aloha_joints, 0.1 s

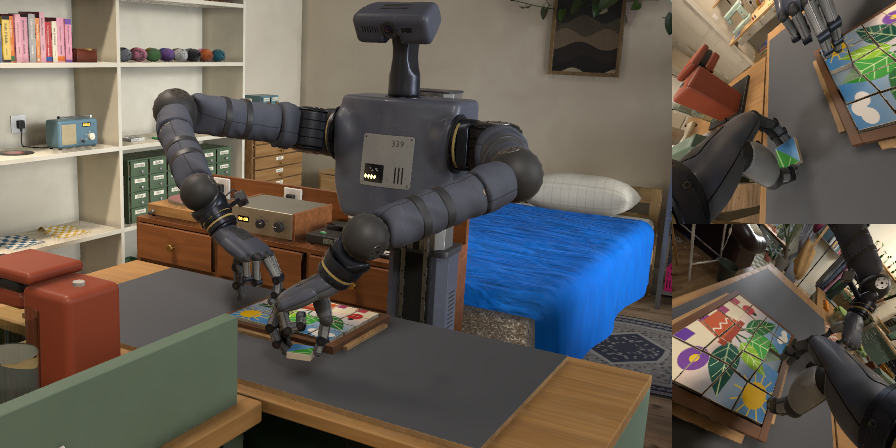R joints 102 36 -122 94 -37 35 115, 514 -62 76, 0 12 -99, 2 99 12, 60, tips 15 9 124, 24 84 125, 6 84 125, -10 41 66, -21 40 59. L joints 90 28 -108 62 130 -51 -57, 644 118 55, -1 1 -100, -26 97 1, 36, tips 15 -21 124, 24 -72 125, 6 -72 125, -10 -41 58, -21 -40 52. Torso joints 696. Base. Camera 1718 781 540, -85 -48 -22, -50 87 3
[1.570, 0.496, -1.876, 1.084, 2.262, -0.882, -0.999, 0.37, 0.015, -0.021, 0.124, 0.024, -0.072, 0.125, 0.006, -0.072, 0.125, -0.010, -0.041, 0.058, -0.021, -0.040, 0.052, 1.785, 0.627, -2.127, 1.648, -0.651, 0.614, 2.005, 0.63, 0.015, 0.009, 0.124, 0.024, 0.084, 0.125, 0.006, 0.084, 0.125, -0.010, 0.041, 0.066, -0.021, 0.040, 0.059, 0.696, 0.000, 0.000, 0.000]

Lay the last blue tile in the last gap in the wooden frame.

[1.749, 0.512, -2.122, 1.366, 2.186, -0.584, -0.539, 0.22, 0.016, -0.036, 0.121, 0.023, -0.065, 0.123, 0.006, -0.064, 0.123, -0.011, -0.042, 0.056, -0.021, -0.041, 0.052, 1.827, 0.679, -2.158, 1.651, -0.634, 0.668, 1.968, 0.62, 0.015, 0.009, 0.124, 0.024, 0.084, 0.125, 0.006, 0.084, 0.125, -0.010, 0.040, 0.066, -0.021, 0.039, 0.060, 0.694, 0.000, 0.000, 0.000]
